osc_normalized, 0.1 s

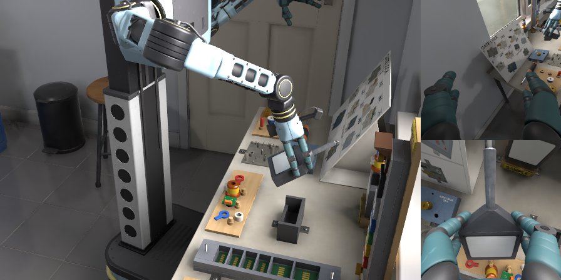R 521 -140 123, 30 17 -94, 50 -87 0, 65, tips 19 -40 131, 19 41 132, -19 56 133, -19 -56 133. L 286 498 323, 84 -40 -36, -52 -78 -35, 112, tips 19 66 131, 19 -66 131, -19 -66 131, -19 66 131. Base. Camera 854 -1223 834, -42 75 -51, 88 48 0

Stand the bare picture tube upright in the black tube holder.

[0.010, -0.039, 0.026, 0.054, -0.066, 0.076, 0.11, 0.000, 0.000, 0.000, 0.000, 0.000, 0.000, 0.000, 0.000, 0.000, 0.000, 0.000, 0.000, 0.000, 0.000, 0.000, 0.000, 0.000, 0.000, -1.00, 0.000, 0.000, 0.000, 0.000, 0.000, 0.000, 0.000, 0.000, 0.000, 0.000, 0.000, 0.000, 0.000, 0.000, 0.000]
